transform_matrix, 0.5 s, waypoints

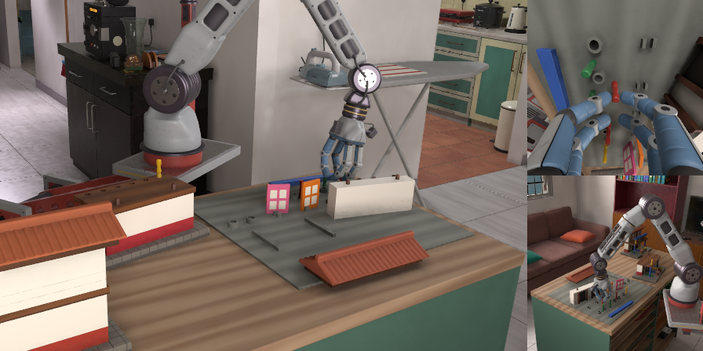R 736 64 59, -13 -22 -97, 86 -50 0, 11, tips 19 -12 147, 18 15 146, -18 12 147, -18 -15 146. Base. Camera 1217 -1428 603, -39 86 -34, 90 43 5
matrix: 0.486 0.865 -0.125 0.736 0.836 -0.502 -0.222 0.064 -0.255 0.003 -0.967 0.059; gripper: 0.011; thumb: 0.019 -0.012 0.147; index: 0.018 0.015 0.146; middle: -0.018 0.012 0.147; ring: -0.018 -0.015 0.146
base: 0.000 0.000 0.000

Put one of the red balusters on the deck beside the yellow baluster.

gripper: 0.000; thumb: 0.019 -0.002 0.143; index: 0.018 0.002 0.142; middle: -0.018 -0.002 0.141; ring: -0.018 -0.002 0.141
